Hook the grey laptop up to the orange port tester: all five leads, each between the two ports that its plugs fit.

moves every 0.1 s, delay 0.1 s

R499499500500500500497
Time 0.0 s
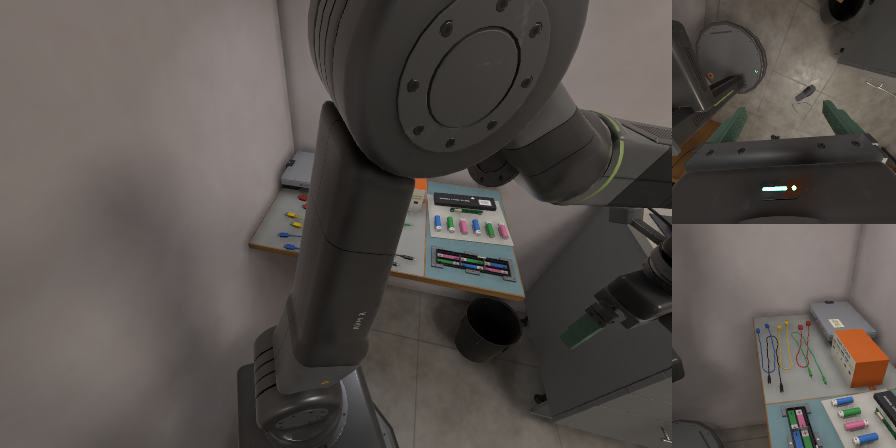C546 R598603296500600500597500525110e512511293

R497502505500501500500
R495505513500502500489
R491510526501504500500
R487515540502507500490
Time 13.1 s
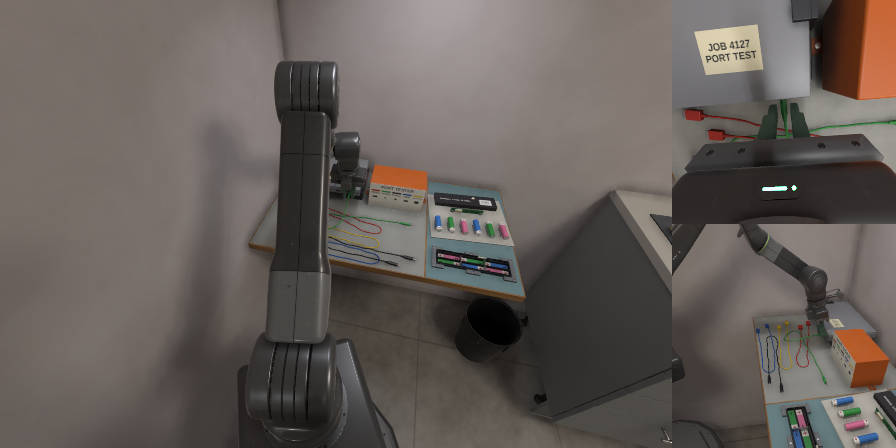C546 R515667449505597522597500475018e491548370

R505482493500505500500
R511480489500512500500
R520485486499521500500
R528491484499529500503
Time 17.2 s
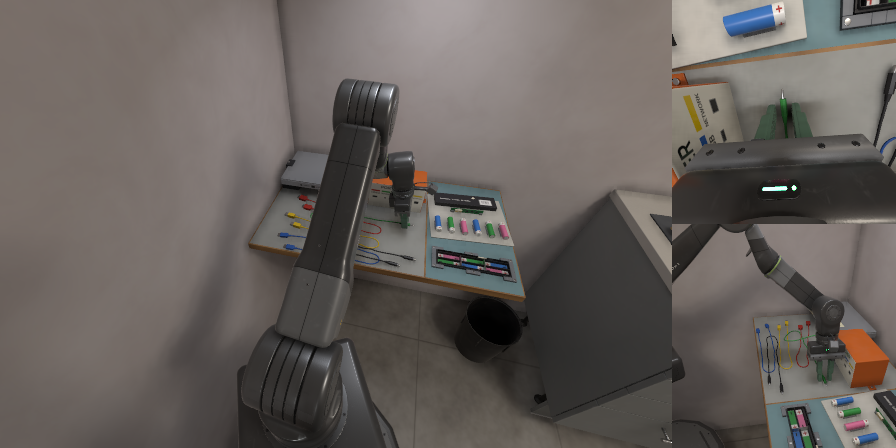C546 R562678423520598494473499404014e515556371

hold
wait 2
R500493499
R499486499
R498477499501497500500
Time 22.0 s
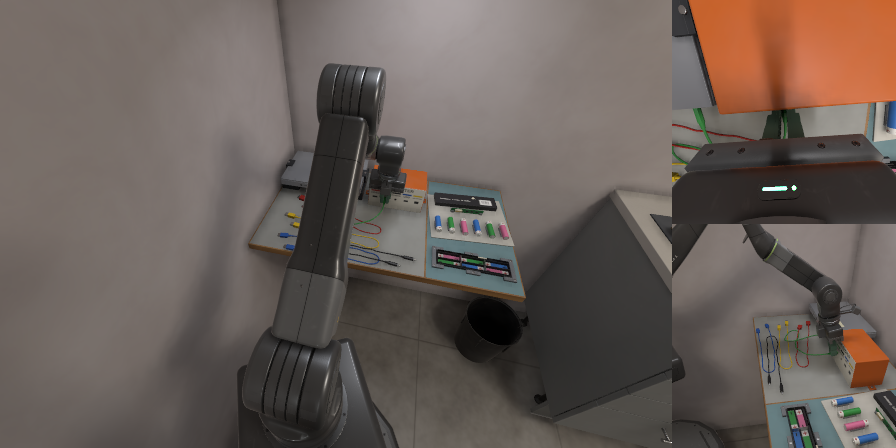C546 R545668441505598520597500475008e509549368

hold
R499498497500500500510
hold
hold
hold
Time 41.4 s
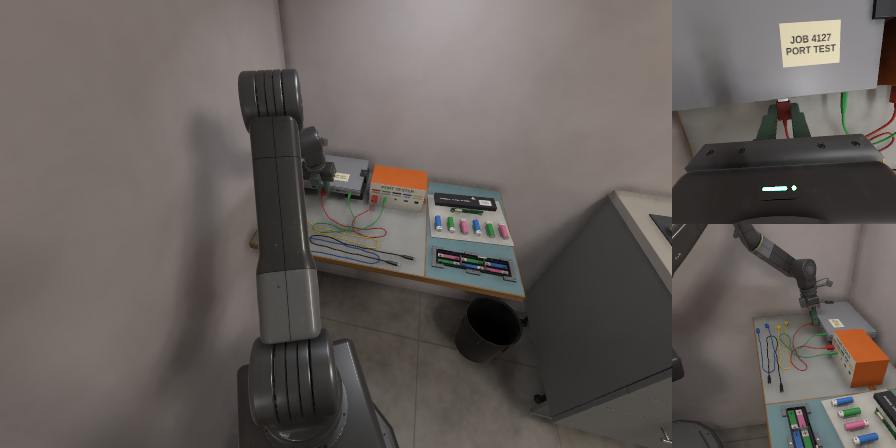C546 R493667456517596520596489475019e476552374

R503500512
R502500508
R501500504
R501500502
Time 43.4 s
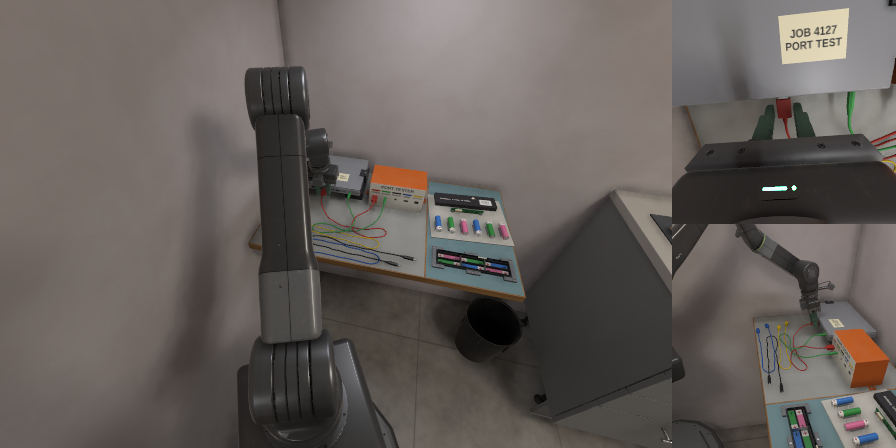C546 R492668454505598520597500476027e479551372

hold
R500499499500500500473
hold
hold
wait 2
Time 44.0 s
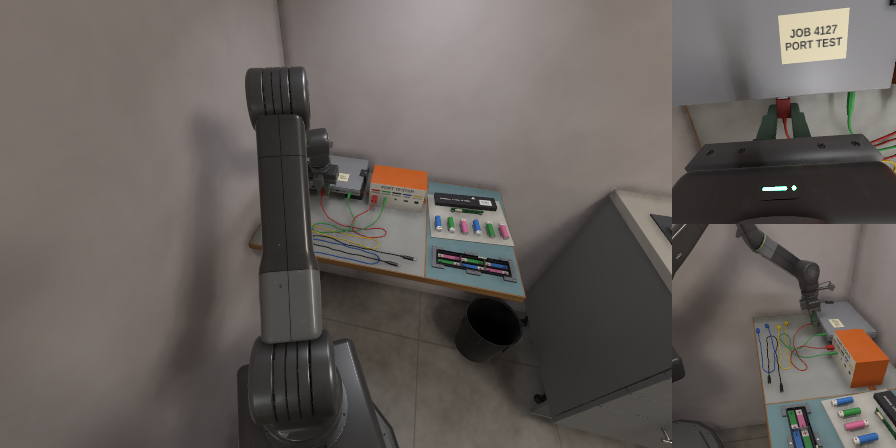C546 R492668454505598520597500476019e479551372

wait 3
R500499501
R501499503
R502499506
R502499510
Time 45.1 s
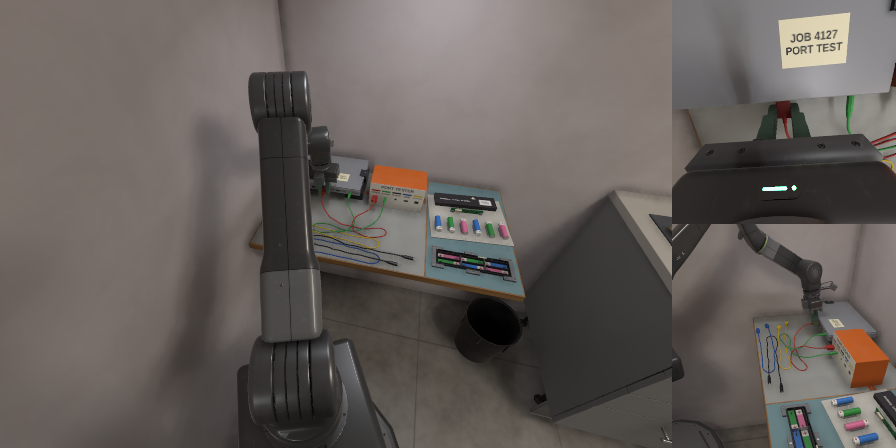C546 R493668456505598517597500476019e480553375

R501500504
R500500501
R500500498
R499500497
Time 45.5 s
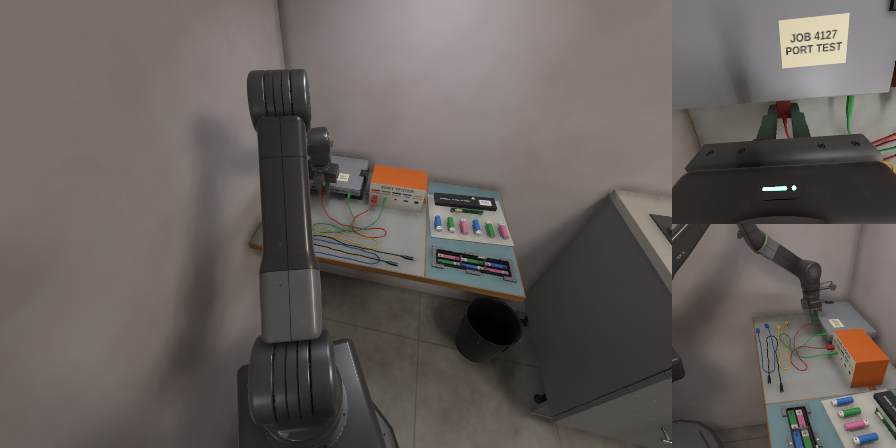C546 R492668455505598519597500476019e479552373

hold
hold
R500499497500501500510
hold
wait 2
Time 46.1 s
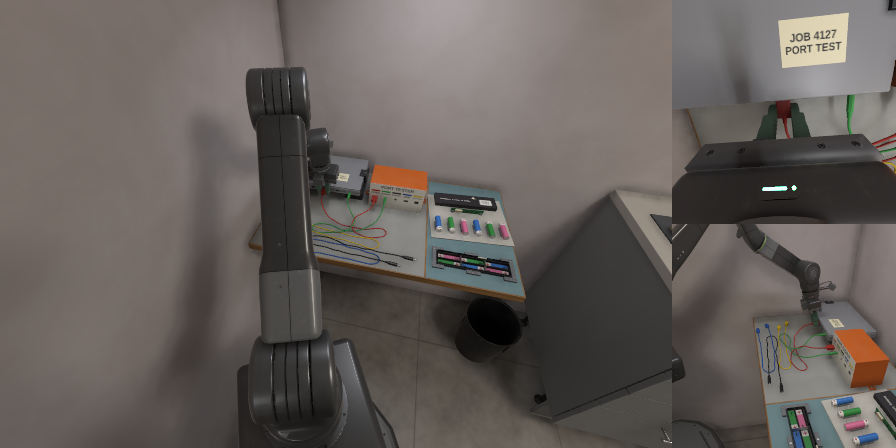C546 R492668454505598521597500475019e479551372

hold
hold
R499496499
R499491497
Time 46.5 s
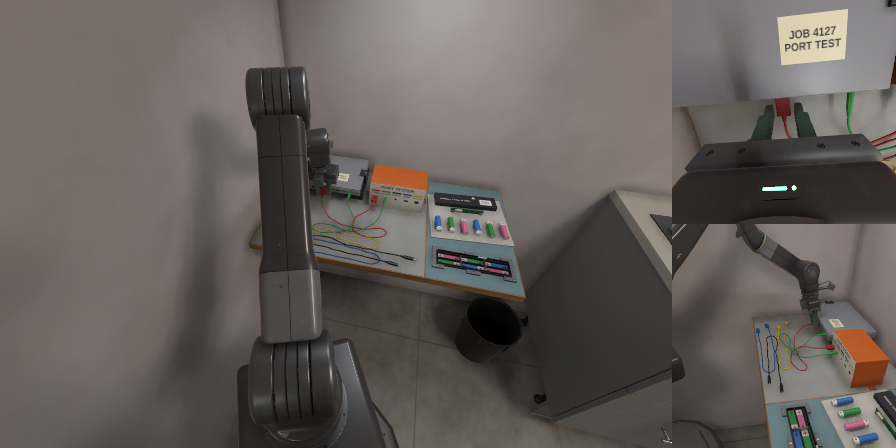C546 R492668454505598520597500475029e479551372

R497484495500497500500
R494479492500492500500
R489481488500485500500
R484487486500476500500
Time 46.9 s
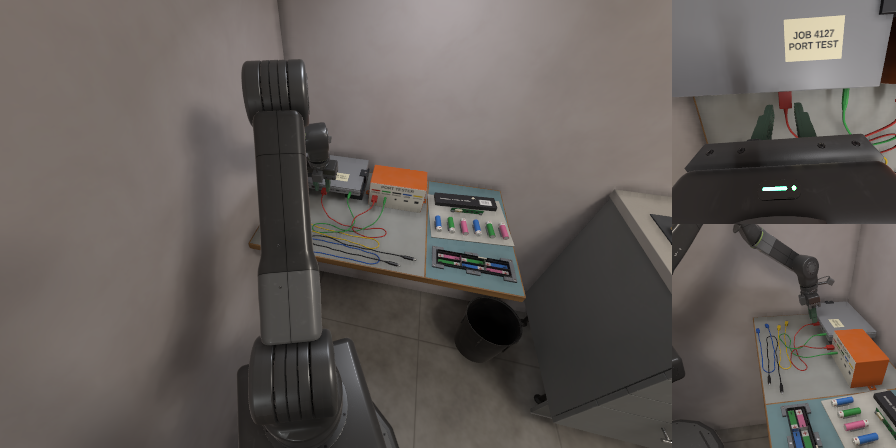C546 R491662452504598520598500481029e479547369

R480493485500469500500
R478496485500466500500
R478497484500465500500
R477498483500465500500
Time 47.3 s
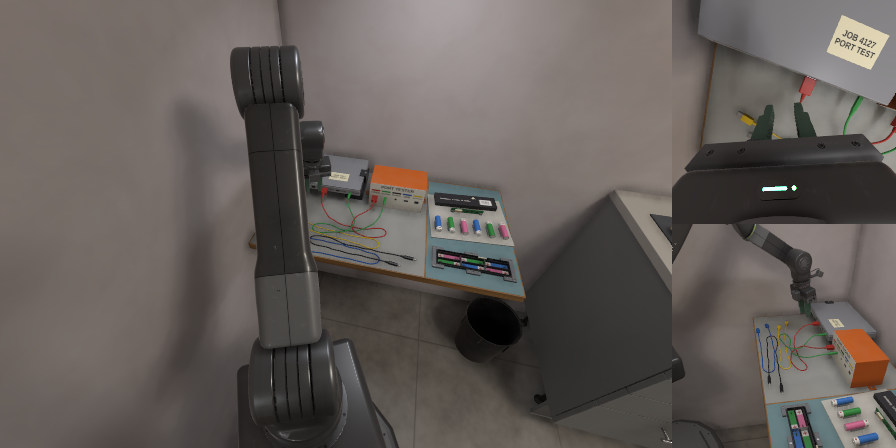C546 R483659446495598520597500524029e477541364

R477498483500465500500
R478497483500464500500
R480500484499468500500
R482505486499474500500
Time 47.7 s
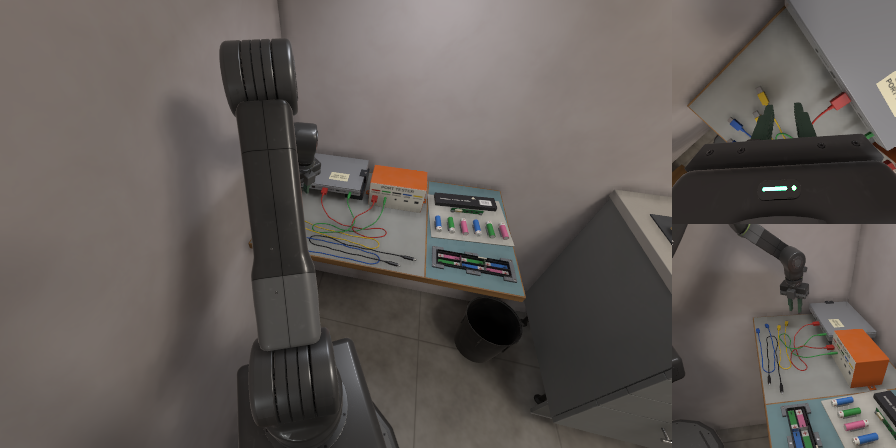C546 R471658438485598514566500575029e475539361

R485511488500482500500
R490517491500491500500
R494517494500497500500
R496513497
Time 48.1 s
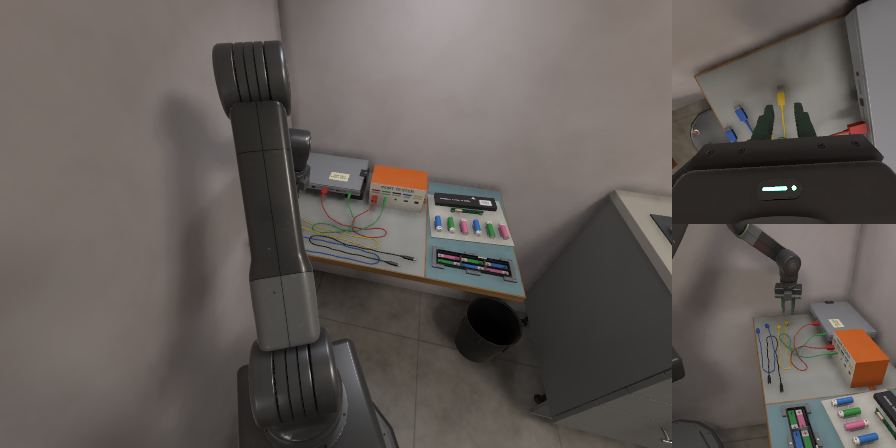C546 R466663434482598510547500588029e473540362

R498508498
hold
R500500499
hold
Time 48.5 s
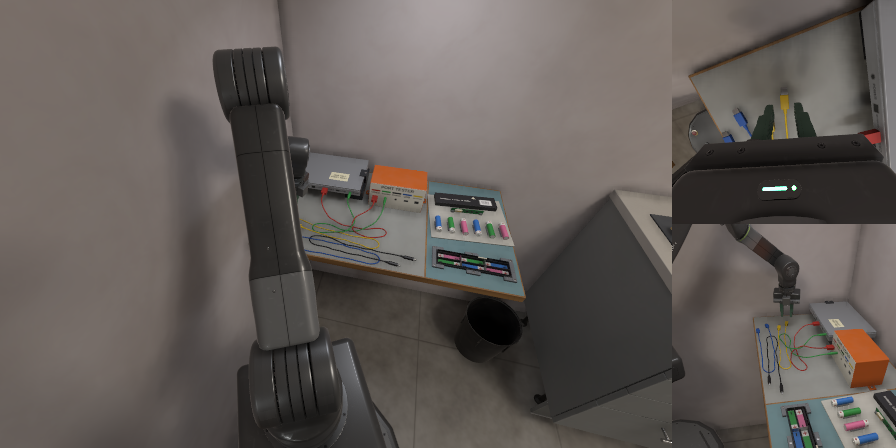C546 R465667434482598509547500588029e472542364

hold
R500503499
R500507499
R500513500500502500500
R500518500
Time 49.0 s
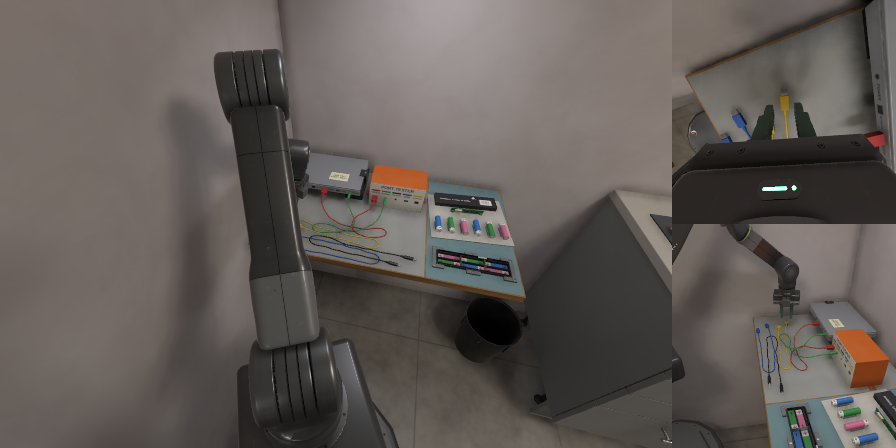C546 R465669434482598510547500588029e472543365

R500518499500502500500
R500515500
R500511499
R500506499
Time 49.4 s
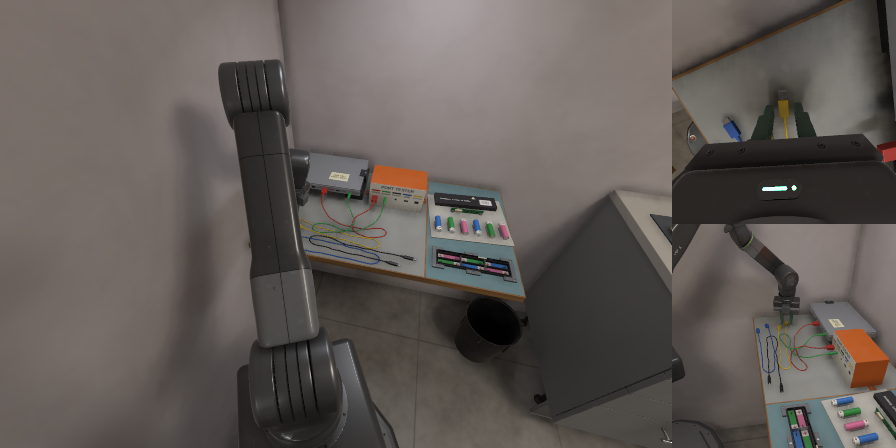C546 R465677434482598510550500587029e471547368

hold
hold
R500499499500500500471
hold
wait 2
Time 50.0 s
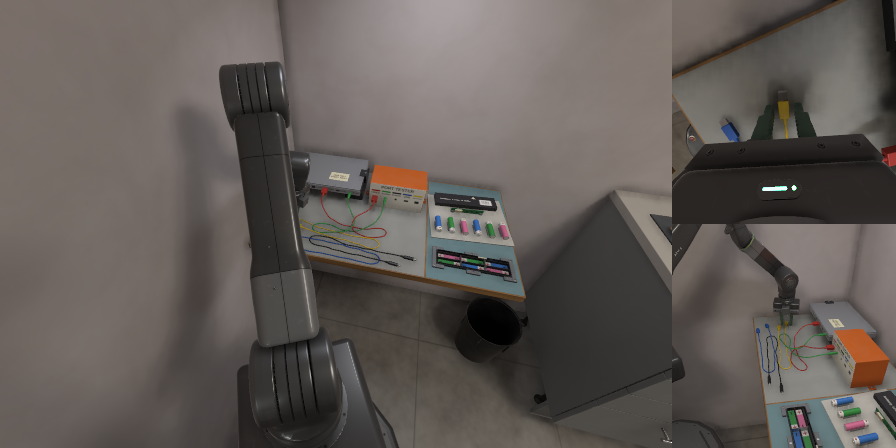C546 R465678434482598510550500587029e470548369

hold
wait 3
R500493499
R500486500
R501477500501503500500
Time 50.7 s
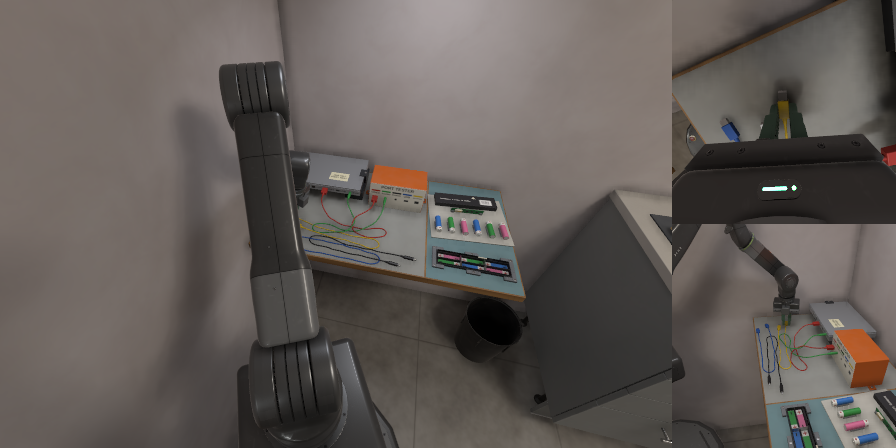C546 R465677434482598510550500587014e471548368

R502472501500507500500
R504476503500515500500
R507483506500524501500
R509488508501530501500
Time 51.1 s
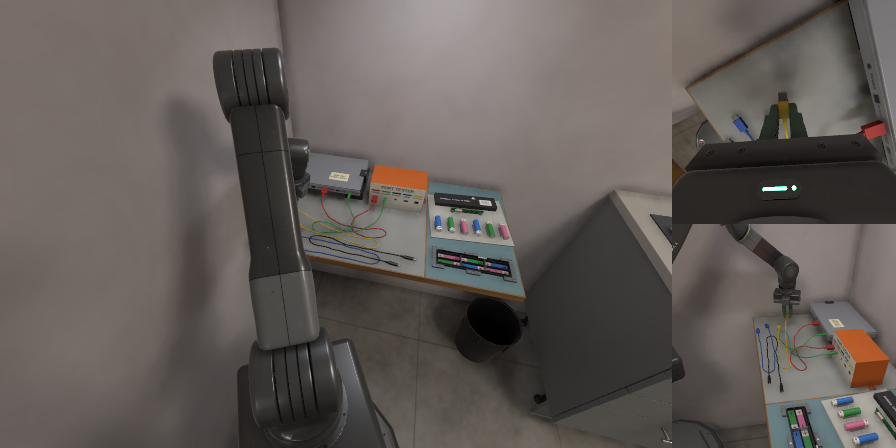C546 R466667435484598512560500580014e472542364

R510492509501534500500
R510494510501535500500
R510493510501536500500
R511493509501536500500
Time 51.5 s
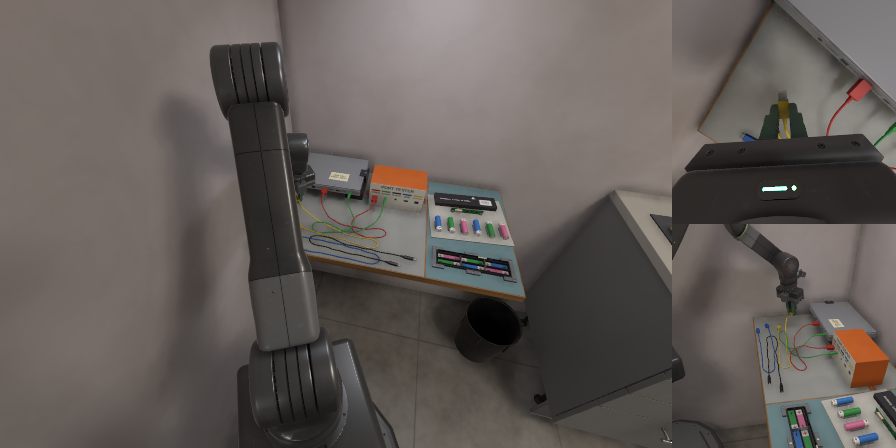C546 R470663439491598520591500541014e472540362

R511494508501535500500
R511498509501531500500
R511503511501525500500
R511511513501516500500
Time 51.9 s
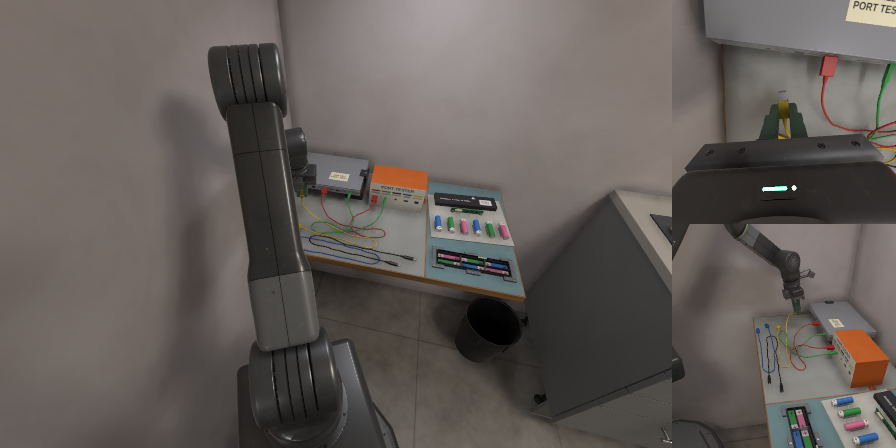C546 R475661443502597523600500490014e471541363

R510516514501507500500
R508513513
R505508512500501500500
R503504508
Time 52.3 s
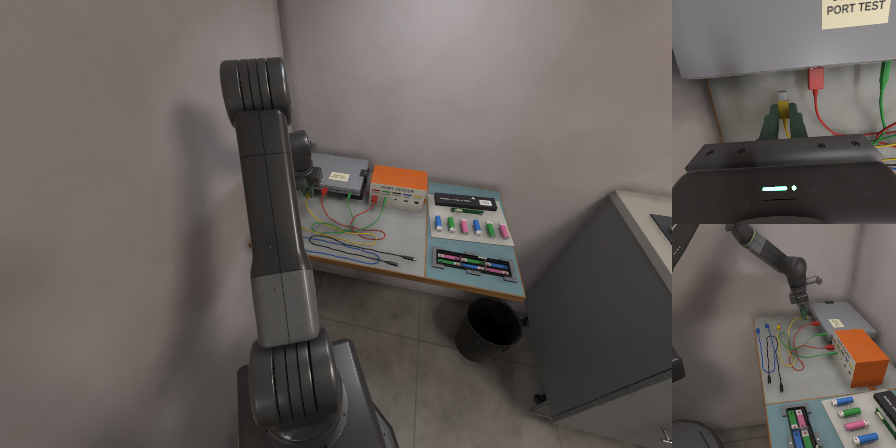C546 R479667450506597523597500476014e472547368

R502501504
R501499502
hold
hold
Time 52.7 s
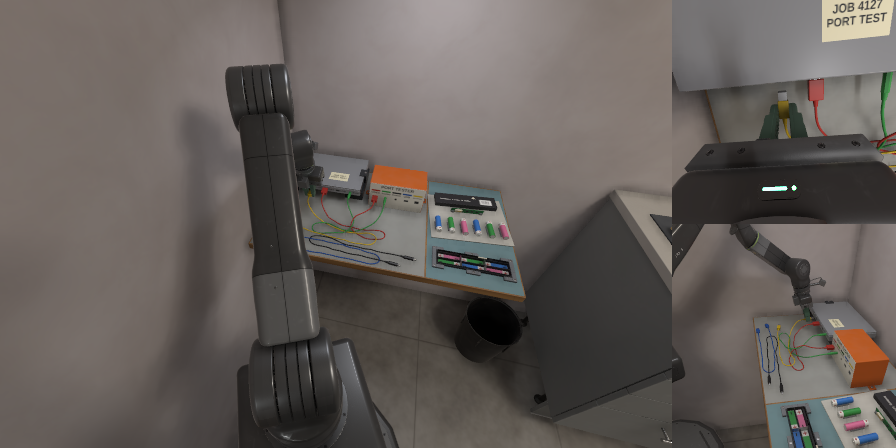C546 R480668453506597522597500475014e472550370

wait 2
R500499500
R500499502
R501499504
R501498505
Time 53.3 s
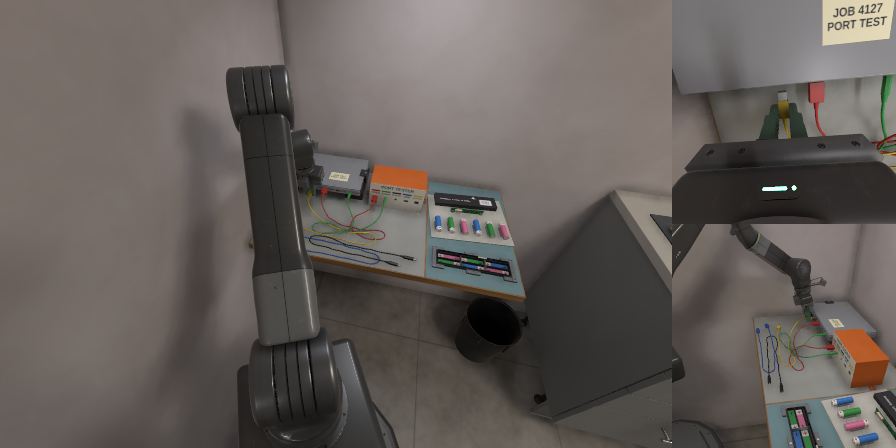C546 R480668453506597522597500475014e472550371

R502498507
R502499508
R502500509
R503499511
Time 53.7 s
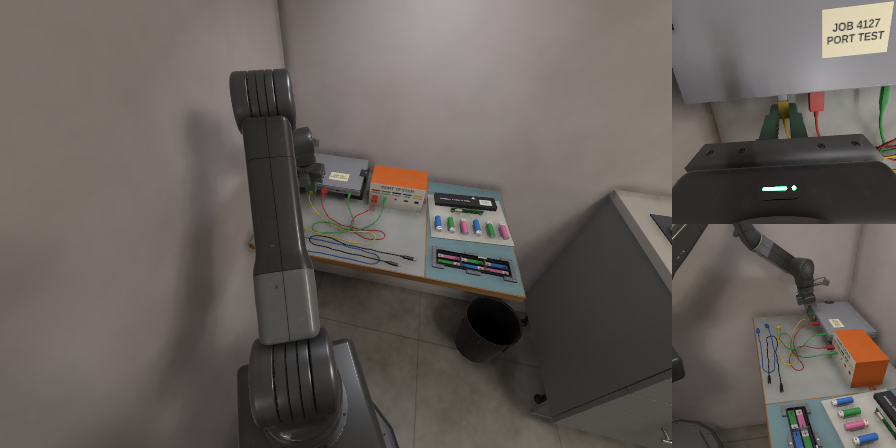C546 R481668457506597522597500475014e473552372

R503499512
R503499513
hold
R502499509
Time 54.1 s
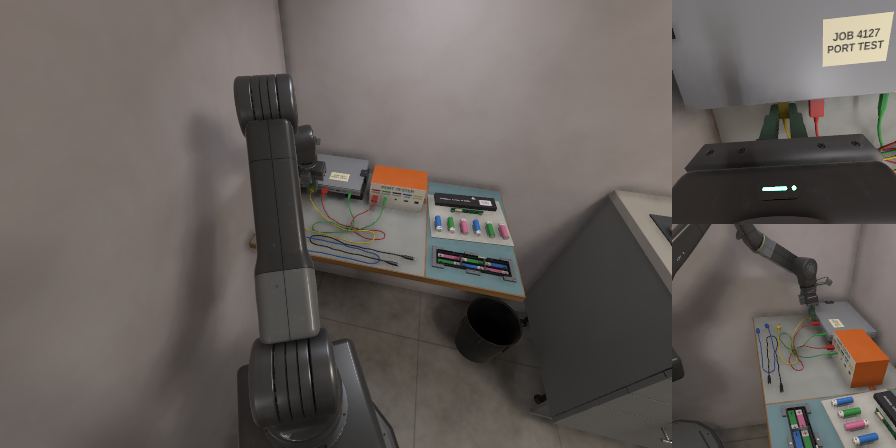C546 R482668459506598520597499475014e473554375

R501499505
R500499501
R500499499
R499499497
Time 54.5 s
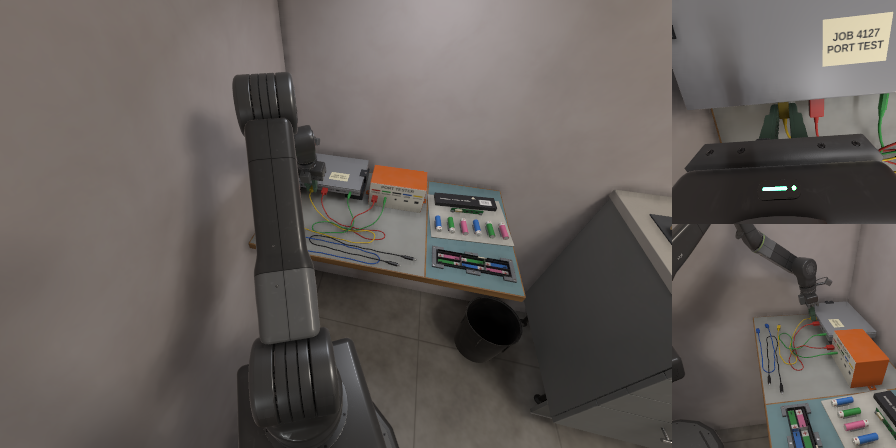C546 R482668458506597522597500475014e473554374

hold
R500499497
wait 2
R500499497500500500510
hold
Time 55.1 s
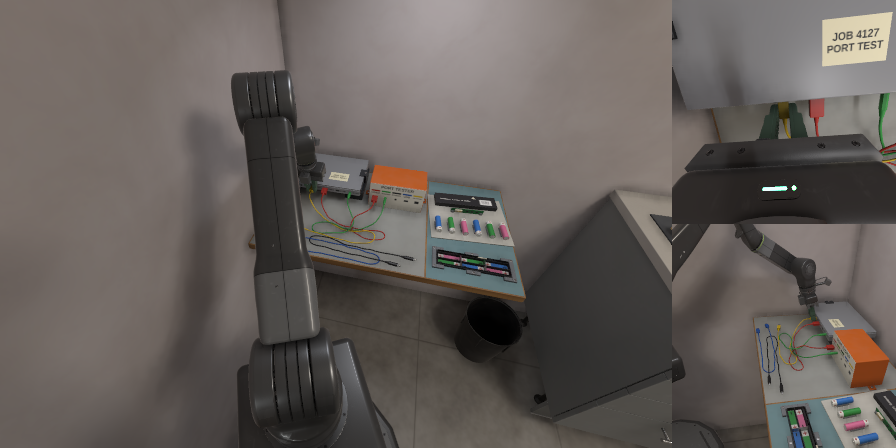C546 R481668458506597523597500475014e473553372

hold
hold
hold
hold
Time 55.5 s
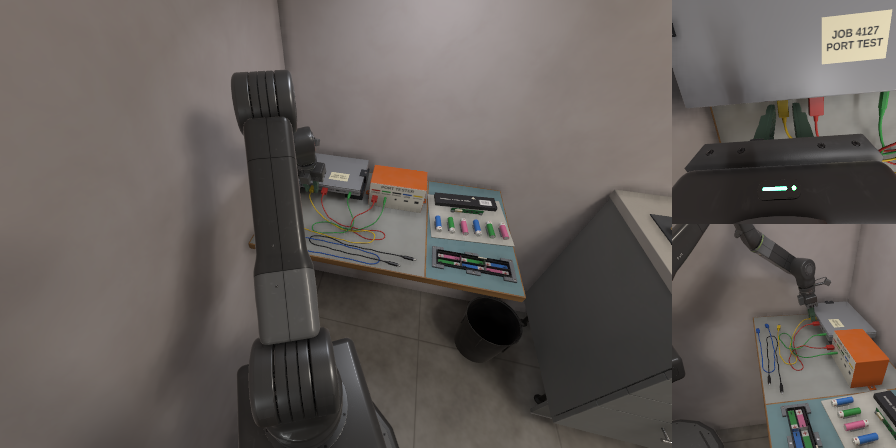C546 R481668458506597523597500475024e473552373

R499496499
R499490497
R498484493500497500500
R497480488500492500500
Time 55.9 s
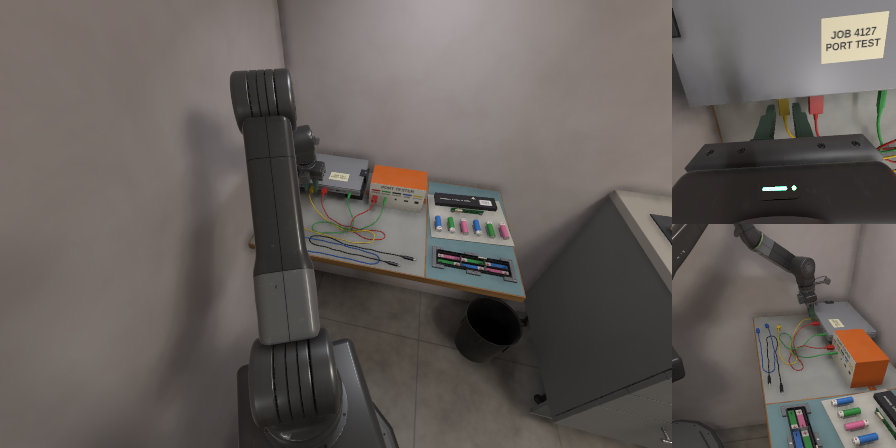C546 R481666457506597523597500475024e473551371

R495481483500484500500
R493488477499475500500
R492494473499468500503
R492497472499465500500
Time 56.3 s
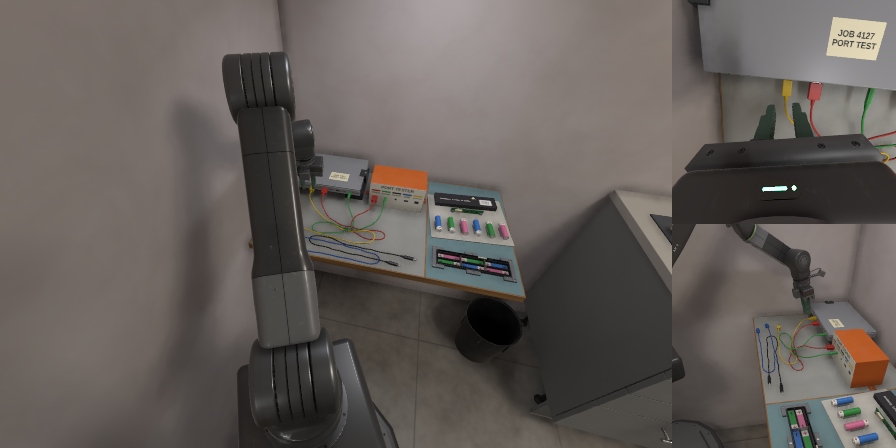C546 R479659450500597523600500499024e474543365

R492497471499465500500
R491497471499465500500
R491498471499464499500
R492498471499464499500
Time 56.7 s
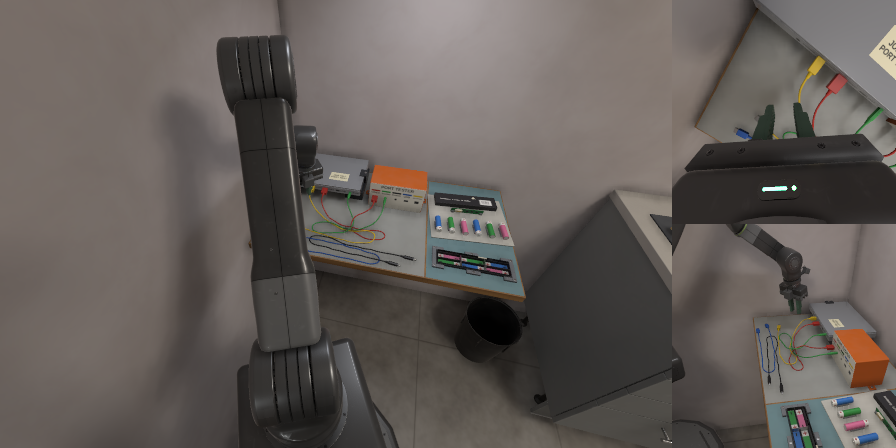C546 R475658438489598519586500551027e476537359

R493500472499468500500
R494504475499473500500
R495511480500481499503
R496517486500491500500
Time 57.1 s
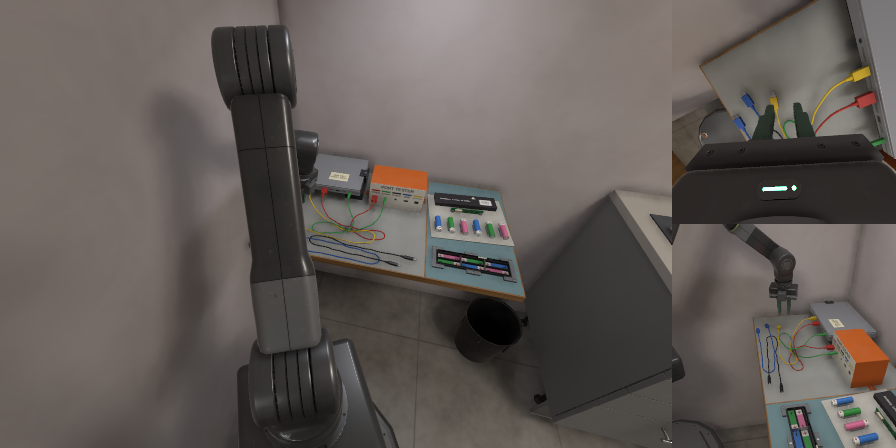C546 R472659426482598511552500585027e476534356

R498517491500497500500
R499513494500499500500
R499507496
R500503498
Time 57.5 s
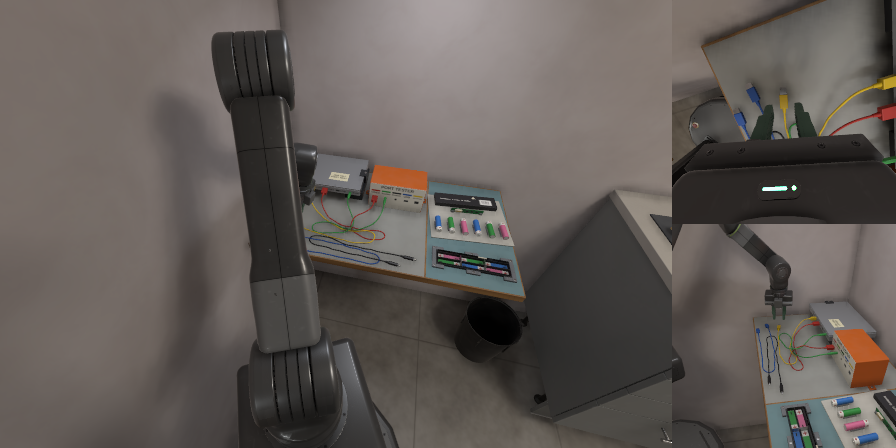C546 R471666422482598509545500590030e475536358

R500501499
hold
hold
R500503500
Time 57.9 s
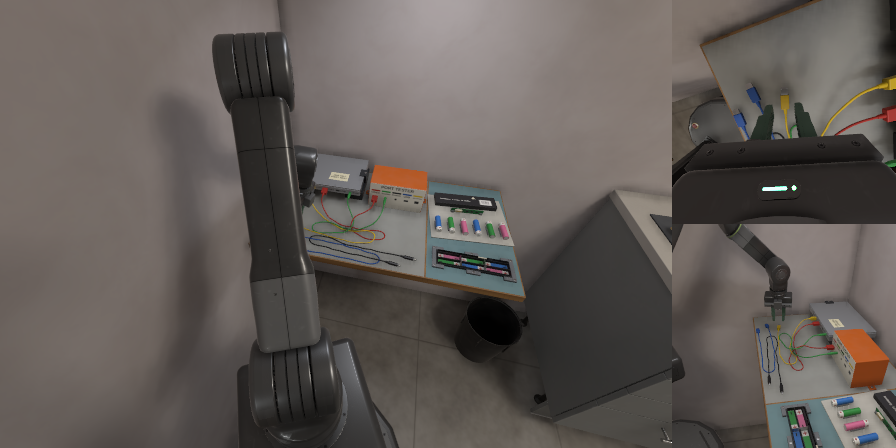C546 R470667422481598509545500590030e475536359

R501508500500501500500
R501514500500502500500
R500517500500502500500
R499517500500502500500
